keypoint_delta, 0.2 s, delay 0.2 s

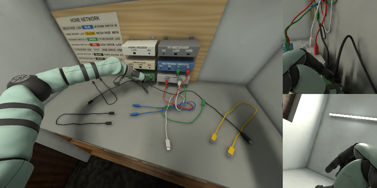R 135 -247 199, -52 -37 77, -30 -77 -56, 16, tips 13 20 104, 13 60 105, 6 36 62. L -20 347 476, 23 74 63, -94 -1 35, 0, tips 15 -32 104, 13 -50 106, 5 -38 53. Base. Head 17 27. Camera 416, -6 70 71, 100 9 0

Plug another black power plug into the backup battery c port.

R501500502500505502498498497t500501500i500500500m500501499 L501503510496499501505499498t500478490i505526488m500500500 B500500500
